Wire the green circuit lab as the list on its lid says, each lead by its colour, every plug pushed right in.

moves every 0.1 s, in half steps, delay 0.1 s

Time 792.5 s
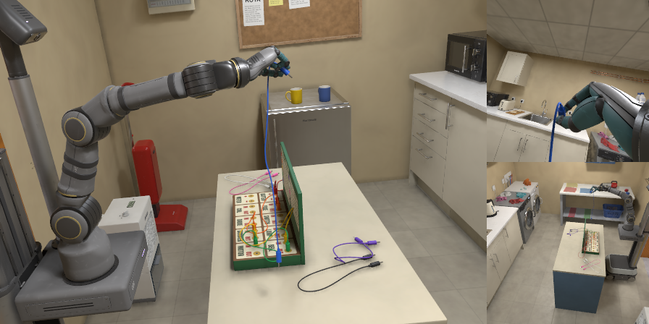C522 R523545495559550563571431487003t513528604i514549606m506538554e406565483

hold
hold
hold
hold
hold
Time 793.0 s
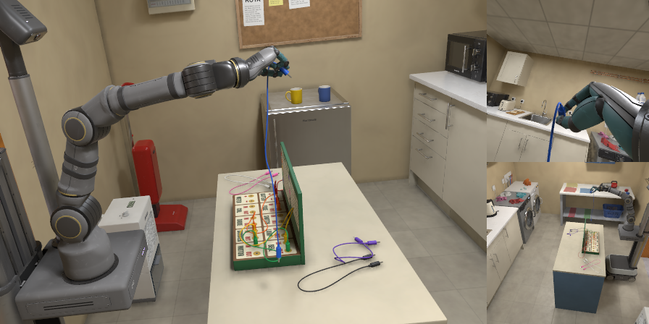C522 R523545495559550563571431487003t513528604i514549606m506538554e405565485

hold
hold
hold
R500502498
R499516494500498502500
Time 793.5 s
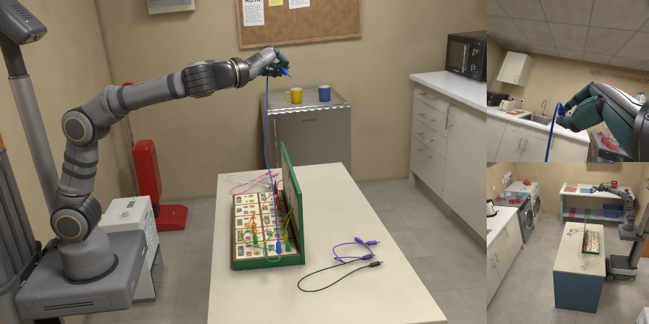C522 R523545495559550563571431487003t513528604i514549606m506538554e405565485

R496536487499498504500
R490572474499494508500
R486606463498492514500
R486634453497488520500
R484650451496484524500
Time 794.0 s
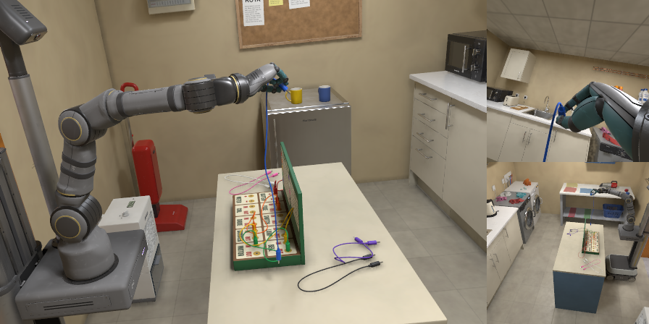C522 R521554492556552564574433489003t513528604i514549606m506538554e404564484

R483658458495482528500t502510497i501491497
R481660468497480530500t502512496i501489496m500500499
R479658490496478534500t502514496i502487496
R478654510494478534500t502515495i502486495
R474646532494476535500t502516494i503484494
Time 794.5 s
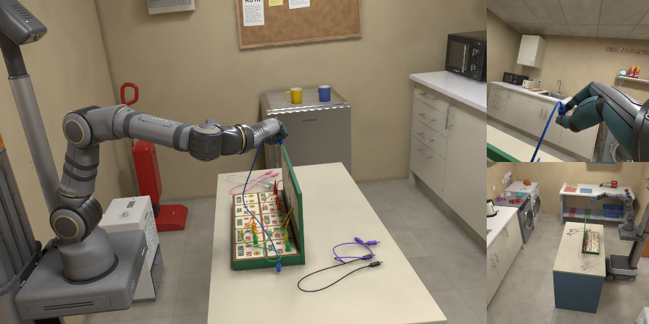C522 R517584485539562568585447500003t514528604i513549606m506538553e407566482

R471640548494476535500t502514495i503485494
R468636557494474537500t502515494i503483493
R467634563494474537500t501516494
R465636563494476535500t501515495i502485494
R465638563494476534500t501513495i502487495
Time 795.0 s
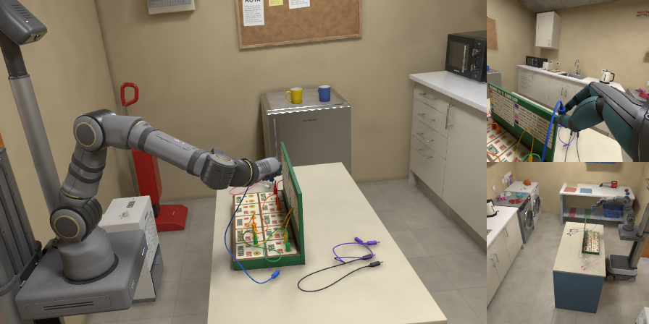C522 R510614495509571570594471518002t514529604i513548606m506538553e412568482

R464642565496476534500t501512496i502488496
R464644565497478532500t501510497i502490497
R463650565495480530500t500508498i501492498
R463650563496484526500i501490497
R468642553497486520500
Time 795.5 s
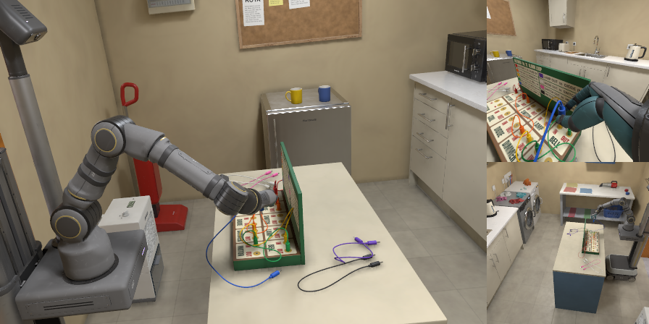C522 R503642507483572568594492532003t514528604i513549606m506538553e421573484

R477626541498490514500t501509497
R486592522499494508500t501508497i502492497
R492558511m500500501
R498528502i501492497
R500512500
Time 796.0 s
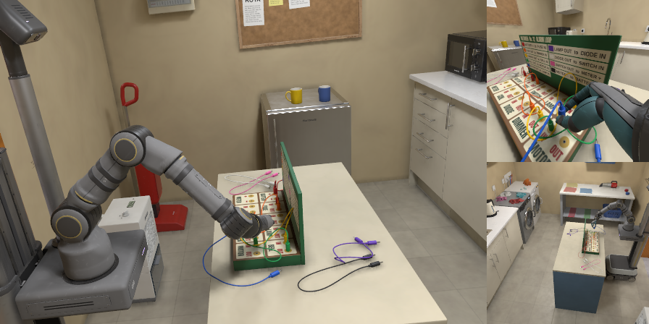C522 R499663514474571566593500537003t514528604i514549606m506538553e430580485

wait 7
R500498498
hold
hold
R501522494503500492500
R503542492506502487500
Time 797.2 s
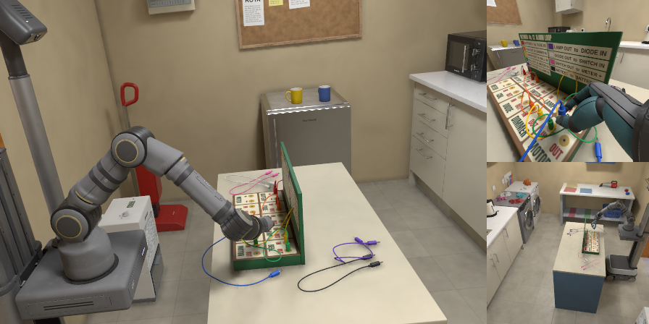C522 R499664514474571565593500537003t514528604i513549606m506538554e430581485

R503544492506502487500
R503530494
Rt499508498
R500504498
hold
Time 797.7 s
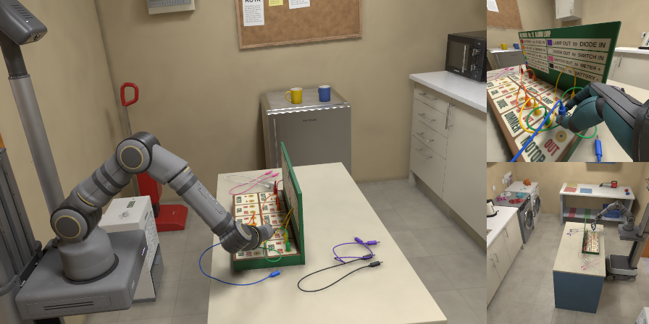C522 R499670513479571568593493537003t514528604i513549606m506538554e433584483

hold
hold
hold
R494508497499500504500
R490516496499500508500
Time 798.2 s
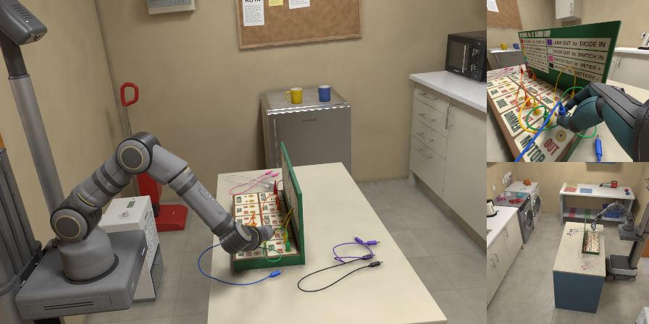C522 R499670513479571568593493537003t512528604i513549606m506538554e433585483

R489524494498500510500
R490524496496500510500
R494520497
R498516500
R498512498
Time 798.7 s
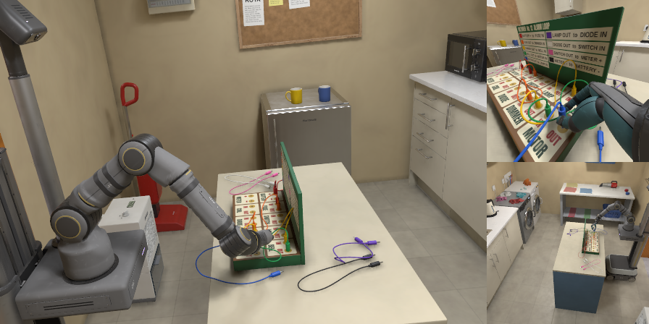C522 R498673512475570567593498537003t512528604i513549606m506538554e434586483

R500510498
R500510498t502508498
R500510500
hold
hold
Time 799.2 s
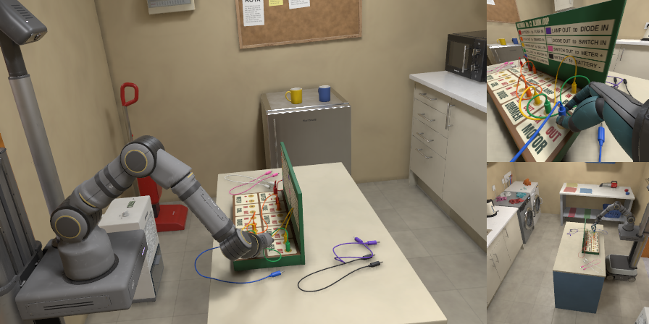C522 R498676512475571566593499537003t513528604i513549606m506538554e435587483

hold
hold
hold
hold
hold
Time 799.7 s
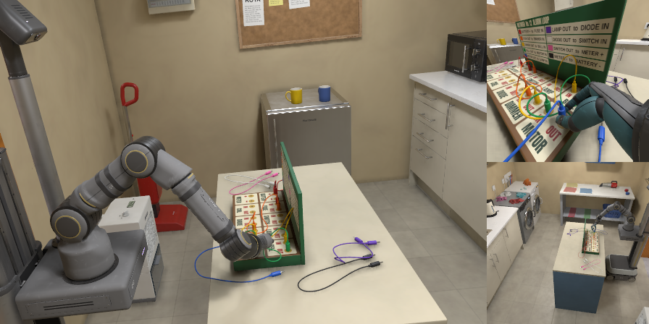C522 R497676512475571566593498537003t514528604i513549606m506538554e435587483

hold
hold
hold
hold
R500502498502500500500
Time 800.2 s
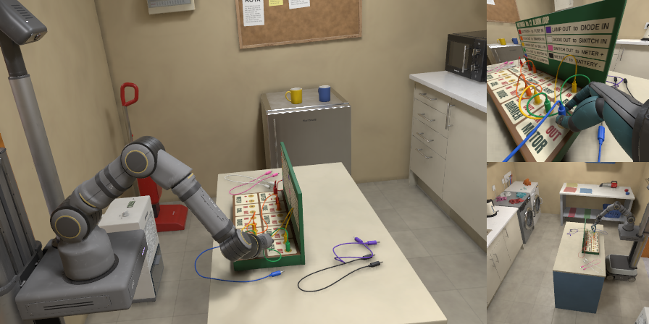C522 R497676512475571566593499537003t514528604i513549606m506538554e435587483

R500506498504500499500
R500510498
R500512498t500510497i502490497
R498516500t499512496i502488496m500500499
R498516500t499513495i502487495
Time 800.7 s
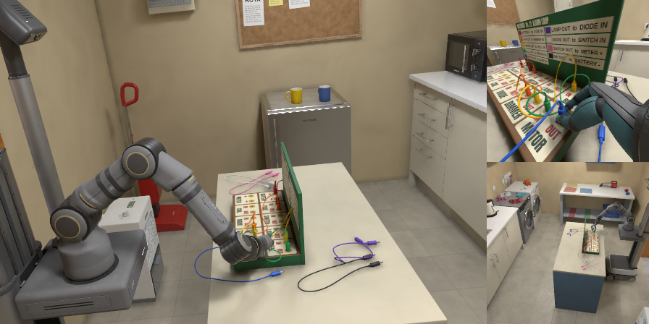C522 R498677512475569568593497537003t514528604i513549606m506538554e436588482

R498518500t499514495i502485495
R500520498t500516494i503483493
R500522498
R500520500i503482493
R498518500t499516494
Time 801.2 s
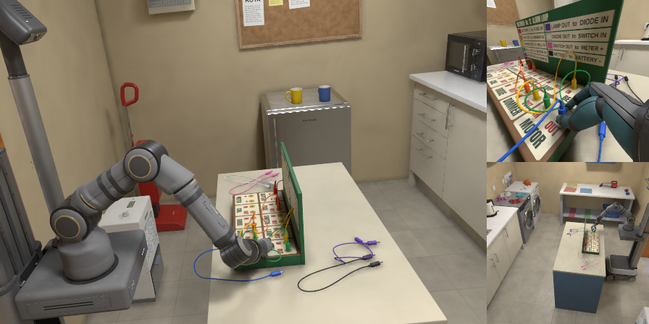C522 R497679512476569568593497537002t515529604i513548606m506538553e437590482

R498520500
hold
Rt499515495i503481492
hold
hold
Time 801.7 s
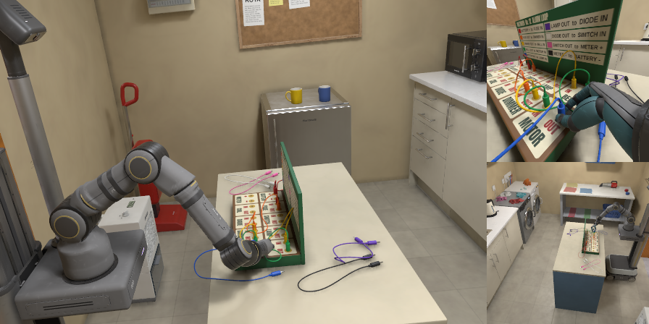C522 R498680511476569568593496537002t516529604i515549606m506538553e438591482

hold
hold
R498504500t498508498i498489496
R500496498500500500500t499500500i499500500
R500490498t500499500i500501500
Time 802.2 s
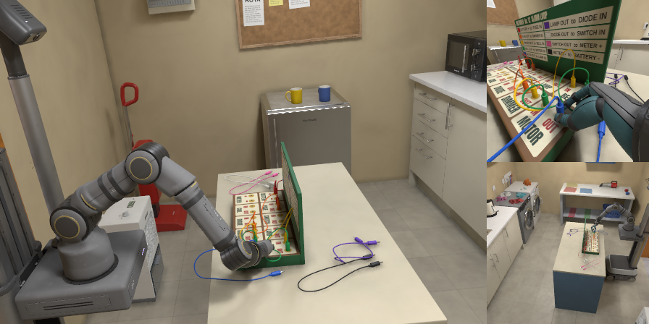C522 R498681511476569568593497536002t518529604i518549606m506538553e438591482

R501484496t500499500i501502500
R500470498500500498500t500498500i501502500
R500456498499498492500t500497500i500503500
R501440496494490477500t498491500i499509499m500499504
R503432494487482457500t496492500i497508499m500500505
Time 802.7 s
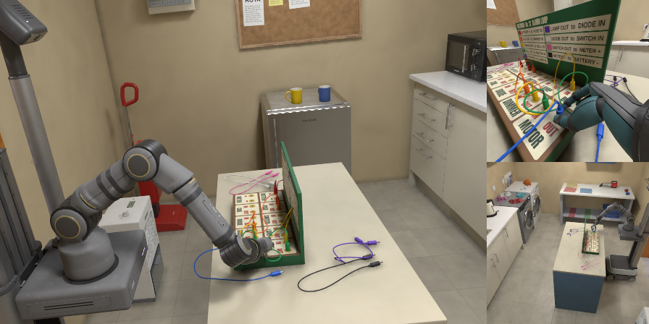C522 R498677511476569568593496536007t518526604i518552607m506538553e436589482

R506436489478472439500t496495500i496506499m500500505
R511446486472464428500m500500505
R514462480467460423500t498500500i497501500m500499504
R516472478465458423500i498500500m500499504
R516484476463458423500t499500500
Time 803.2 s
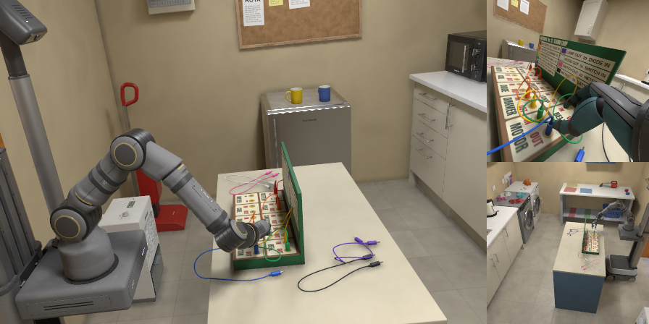C522 R499667509494584554578470554017t514519604i514560606m506537560e430581482

R517494474461458422500
R516506476459456422500
R514518478458456424500
R511528482456454425500
R509534483456454427500
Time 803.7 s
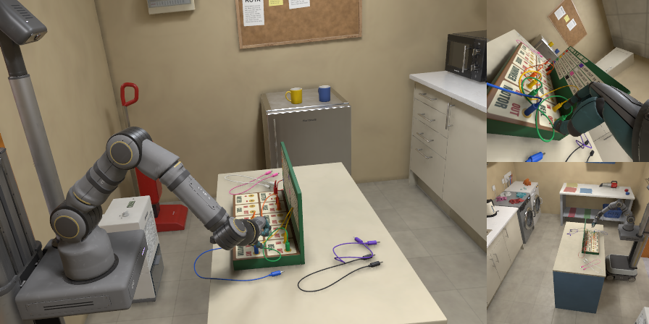C522 R503666504528590534539457582017t513519604i513560606m506536562e429580481

R509538483455452429500
R509542483455452429500
R511544482455452431500
R511546482456454436500
R511538484464462449500
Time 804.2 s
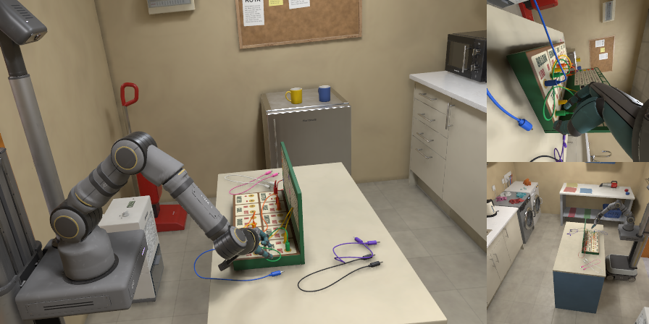C522 R506672500557579523498474596017t513519604i513560606m506536562e432584480

R508530487474472465500
R506520491483484479500
R503512492490492488500
hold
R500502498498498498500
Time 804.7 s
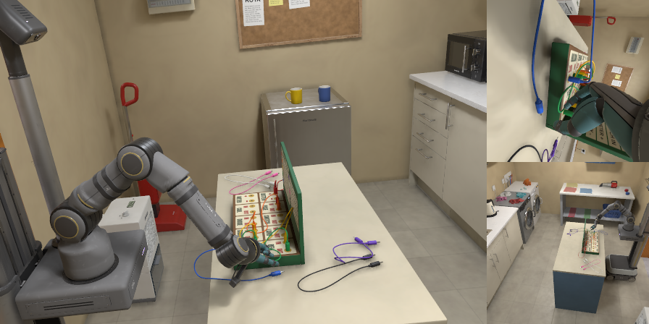C522 R508678497573565522472499596017t513519604i513560606m506536562e435587479

hold
hold
hold
R503532494
R506562491
R506574489
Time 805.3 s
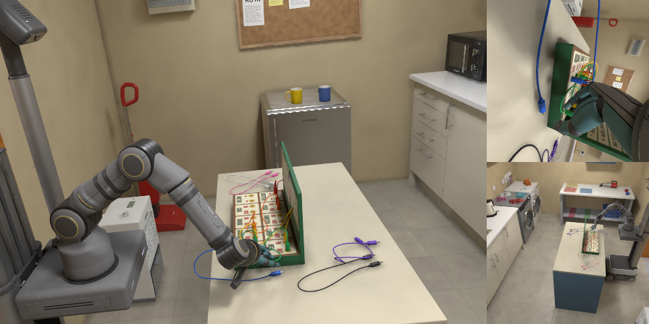C522 R509680497573564522471500596017t513519604i513560606m506536562e435588479

R503562492
R501538496
hold
R500508500
hold
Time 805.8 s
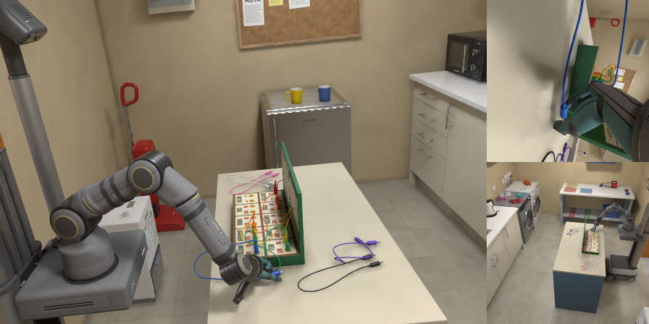C522 R509690496573564522471500596017t513519604i513560606m506536562e440595477

hold
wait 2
R500500502t500505500i500494500
R499498504
R499498506i500494500
R499500508t501505500i501493500
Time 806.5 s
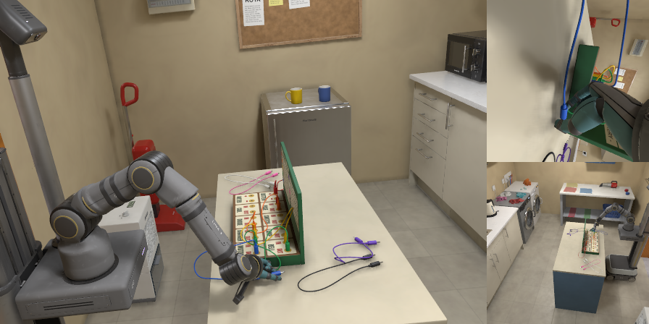C522 R509690496573564522472500596011t512523604i513556606m506536562e440595477

Ri501494500
R497500506t500504500i501493500
Rt500504500i501493500
Rt500505500i501492499
Rt500505499i501492498
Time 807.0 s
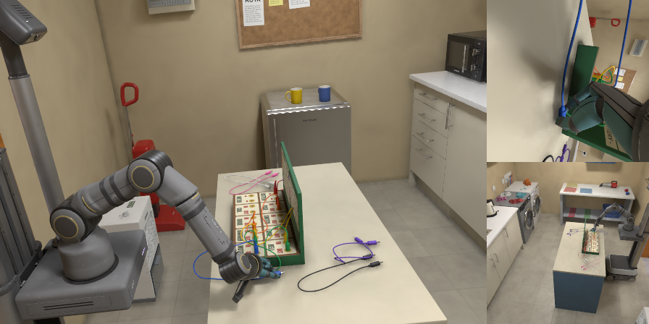C522 R509690498574564522472500596004t513526605i513549607m506537562e439595477

Rt501513496i502485495m500500498
Rt502520493i504480492m500500497
Ri504479491
Rt502514496i503484494m500500497
Rt501512496i502486495m500500497
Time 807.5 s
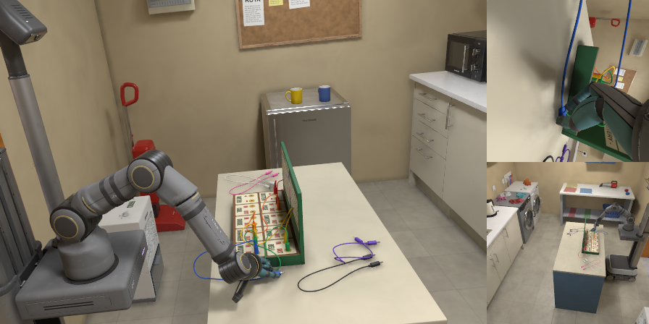C522 R509690498573564522471500596002t512528605i513547606m506537559e439595477

Rt502514495i503485494
Rt502516495i503483494m500500497
R502498498t502519494i504481492
R500486498500500498500t502519493i503480491m500500498
R500466500503504496500i503479491m500500498
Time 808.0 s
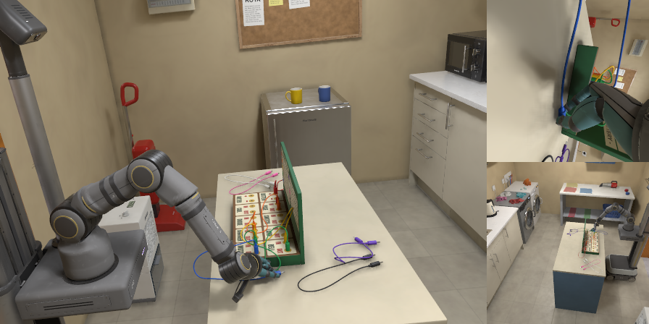C522 R509690498573564522472500596002t512527605i513547606m506537555e439595477

R499426504517520497500t502515495i503485494
R500396510533538498500t501511497i502489496m500501498
R502378513550554503500
R501374516560562504500
R502380514567564510500
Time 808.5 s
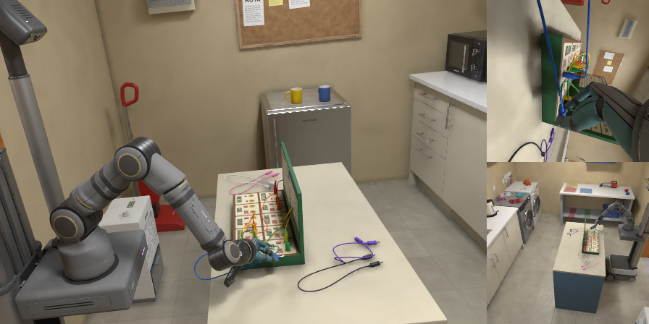C522 R509677499578560518487487598003t512527605i514547606m506537553e434586477

R502388514571562514500t502512497i502488496
R504398513574558519500t502514496i502486495
R506406515575556523500t502512497i502488496
R506416521574552529500t501511497i501489496
R507424530575550533500
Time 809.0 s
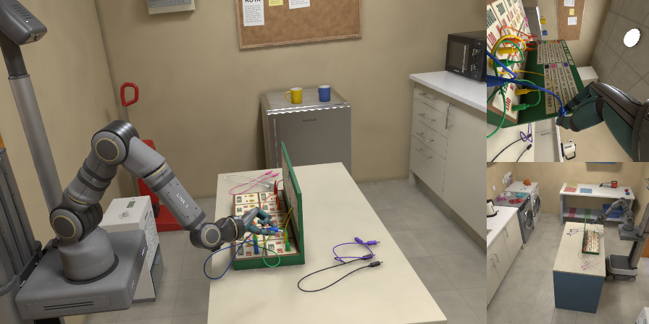C522 R510653502578561514532442575003t512527605i514547606m506538553e423575478

R510434538575548537500t502511497
R513444545574548539500
R513456553570548540500
R515466555568548542500
R515476557560548541500m500500501
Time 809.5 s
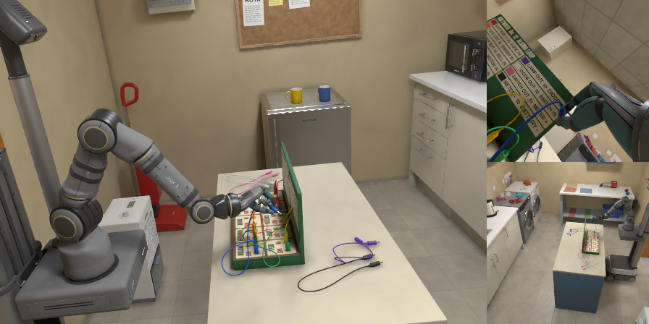C522 R512642510567571523566429526003t512527605i513547606m506538553e414569482

R513484555554548540500
R511490553547544534500t501512497i502488496
R510496548541542531500
R509498544536540526500t501511497i502489497
R509500542532540524500
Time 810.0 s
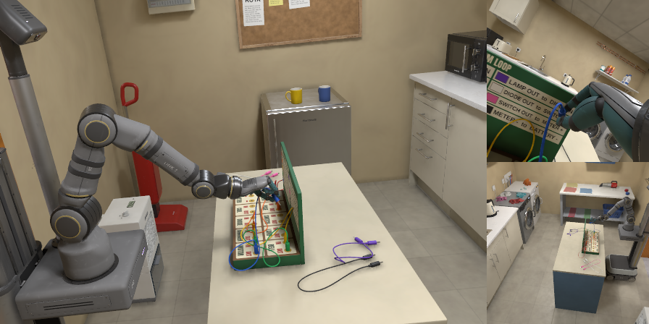C522 R514640521557576530582446481003t511527605i513547606m506538554e410567489

R507502540529540521500t502511497
R509502540527540519500
R509506540527544519500
R509512542528548517500
R510522550530558517500
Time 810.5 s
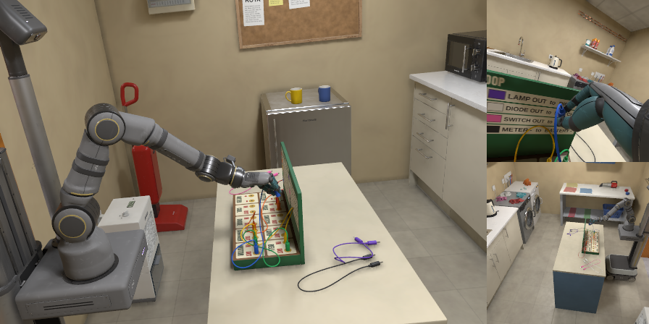C522 R516640529555578530579463450003t511526605i514546606m506538554e412568495

R509538554531568518500
R507556554533578518500
R506572550534586514500t502513496i501489496
R503586543533590510500t503514496i502487495m500500499
R502598537532590503500t503517495i503484494
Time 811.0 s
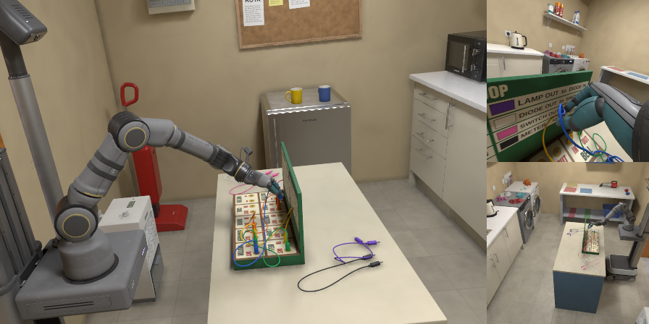C522 R518648538559578519548485414003t511527605i513547606m506538554e423577504

R499604530526578500500t503518494i503482493
R498602522521564497500t503519494i501481492
R500578512513542498500t505519493i496482492
R501550504506522499500i499480491
R500524500t507517495i503482493
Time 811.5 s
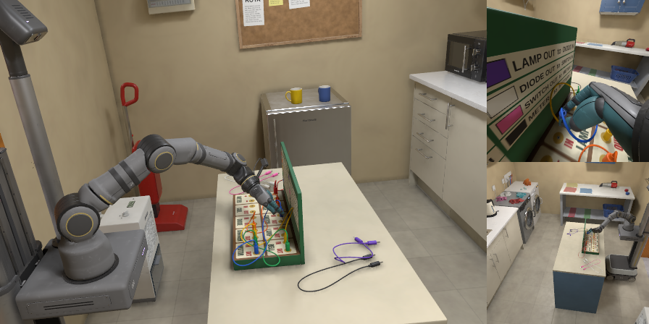C522 R518666543564577503506499400001t507528605i514546606m506538553e434598517

R500510498t506513497i502487496
R500504498t506511497i501489496
Ri502488496
hold
Rm500500501
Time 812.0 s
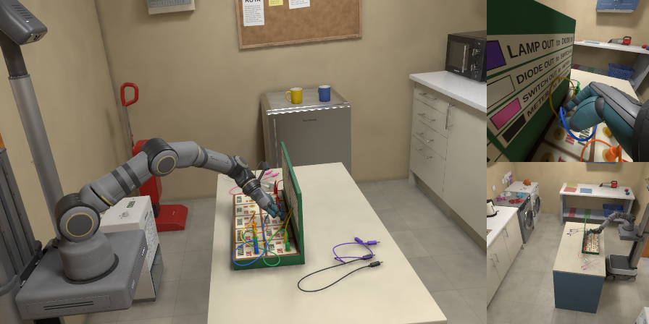C522 R518669543564577502503500400003t508527605i513546606m506538553e435602519

hold
hold
R502508502510500502500
R501516504518500501500
R503522507522500502500
R503522507520500501500
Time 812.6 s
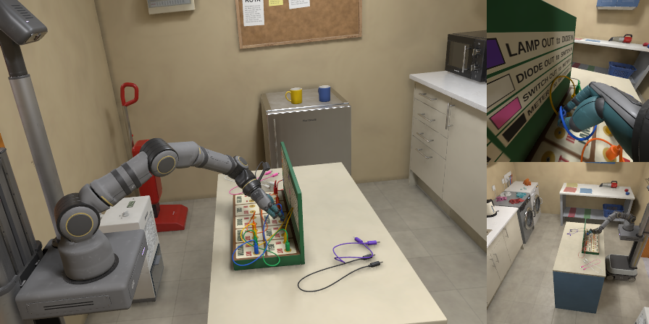C522 R519670544564577504503503400003t508527605i513546606m506538554e435601518

R502520502
R500516500508500501500
R500512500
R500510498
R500510498
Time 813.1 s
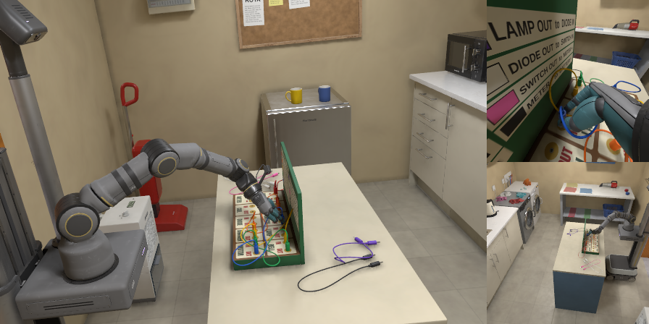C522 R519674545563577511503512401003t508527605i513546606m506538554e436602517

R500508498
R500506498
hold
hold
hold
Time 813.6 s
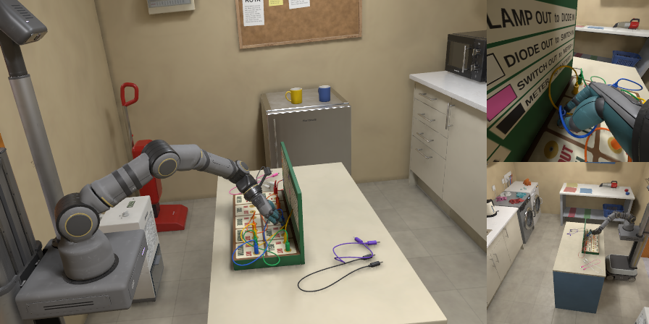C522 R519675545563577512503513401003t509527605i513546606m506538554e437602517

R500502498
R500504498
Rt504514497i502487496
Rt504515496i502486495m500500499
Rt504517495i503484494
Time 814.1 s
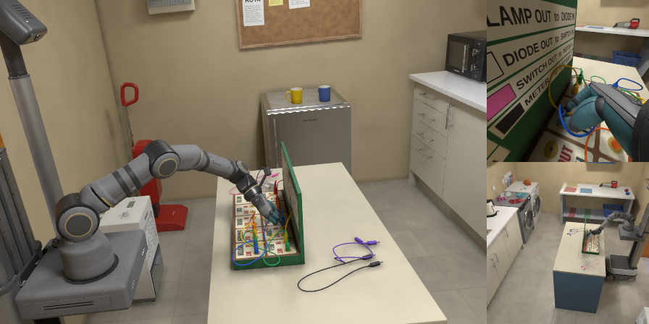C522 R519676545563577512503513401003t510526605i513546606m506538554e437603517

Rt504520494i503483493
Rt505522493i503483493
Rt505524492i502481492
R500502498
hold
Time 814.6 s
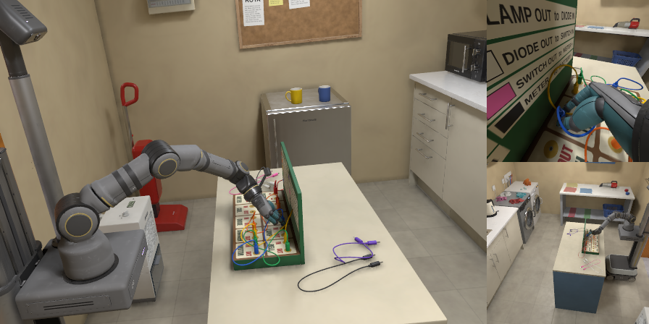C522 R519676545563577512503513401003t509526605i515544606m506538553e437603517

hold
R501504496504500501500
R501506496508500501500
R501510496508500501500
R501514496506500501500
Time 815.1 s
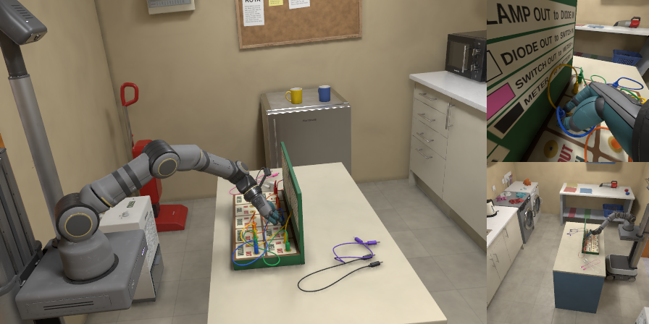C522 R519676545563576512503514401003t509525605i515544606m506538553e437602516

R500516498
R500518498
R500518498
R500522498
R500524500
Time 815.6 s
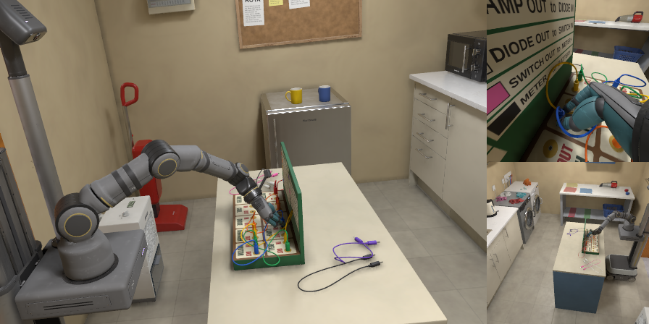C522 R519678545563576515503517401003t510525606i515544606m506538553e437602516

R500524500
R500524500
R502522500
hold
hold
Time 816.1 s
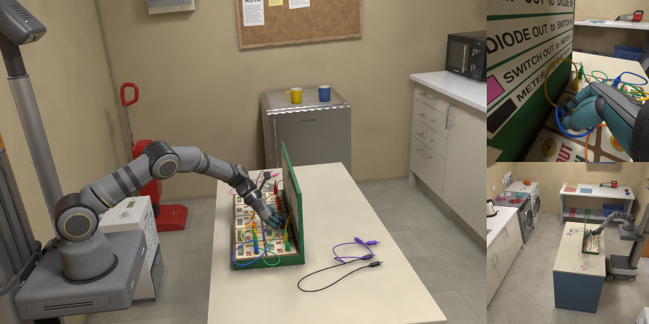C522 R518679545564576515503517401003t511525606i515544606m506538553e437603516

hold
R500506500500500502500t503521493i502484493m500500501
R500496498500500500500t502511497i500497498m500499504
R500490498t501499499i498511500m500499507
R496486497t501494499i498516500m499501506
R479478492t501493499i498516499m499500505
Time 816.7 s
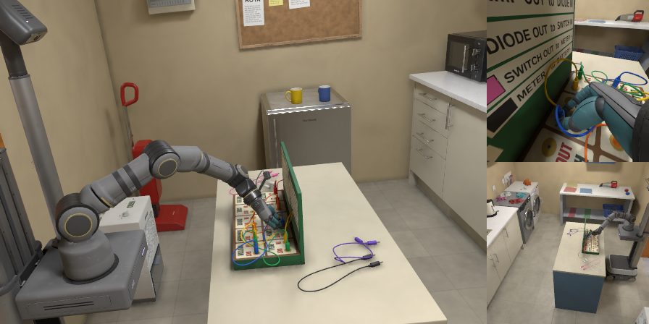C522 R518679545564576515503517402006t512524605i514548606m506537557e437602516

R462472487t502494499i499510499m500500502
R461466489t501497500i500503500m500500502
R473454489500498502500t500499500
R483428479490490509500t500501500m500500501
R484404463479480517500i500499500
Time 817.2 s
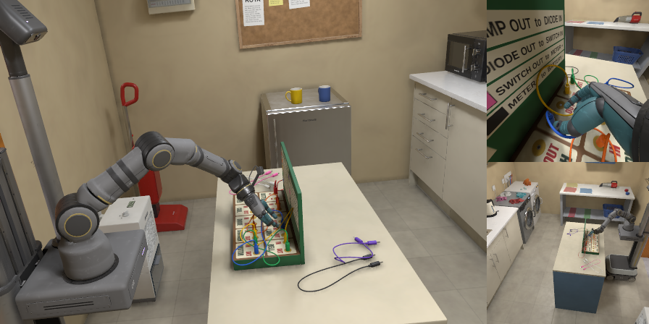C522 R513673543564576515504517402018t513518605i513560606m505537561e434595514

R477398435465464526500t500501500m500499501
R468408413456452533500
R463432398449446540500
R459454394444442541500
R461474398442442543500
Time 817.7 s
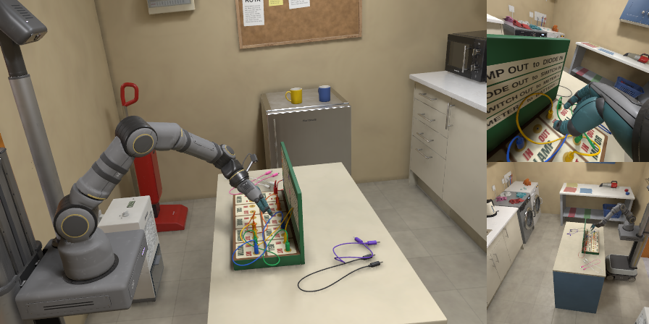C522 R507656530545589509528496404017t513519605i513560605m505536562e427581504

R462486400442440543500
R464494402442440543500
R464498404442442545500
R463500406442442543500
R461502408442442543500
